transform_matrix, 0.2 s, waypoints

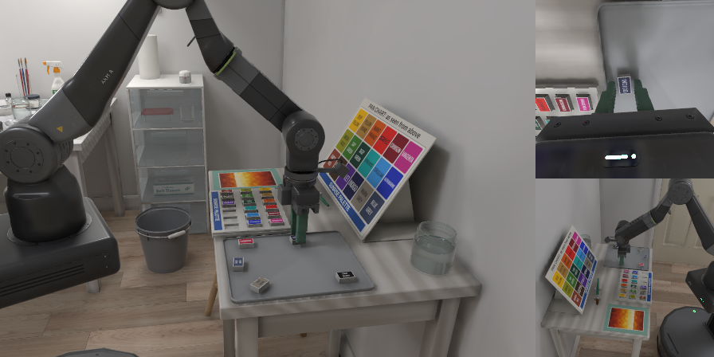R 507 -305 829, 0 0 -100, -33 -94 0, 28. Base. Camera 2 -936 1292, 51 77 -39, 83 -55 2
matrix: 0.942 -0.335 0.004 0.507 -0.335 -0.942 0.003 -0.305 0.003 -0.004 -1.000 0.829; gripper: 0.028
base: 0.000 0.000 0.000

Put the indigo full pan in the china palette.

matrix: 0.942 -0.335 0.005 0.508 -0.335 -0.942 0.002 -0.305 0.003 -0.004 -1.000 0.824
